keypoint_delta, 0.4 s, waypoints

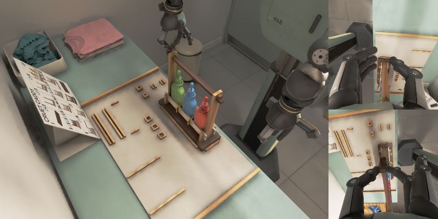R 20 593 755, -5 100 0, 84 4 55, 10, tips 0 -16 143, 23 84 143, 0 12 145, -23 79 145. L 318 638 375, 0 100 0, -82 0 -57, 29, tips 0 24 145, 23 -22 146, 0 -22 146, -23 -22 146. Base. Camera 949, -1 80 60, 100 1 0

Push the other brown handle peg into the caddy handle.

R497505503513500501497499490t500520490i500506496m500469481r500500500 L500500500t500500500i500501500m500500500r500500500 B500500500
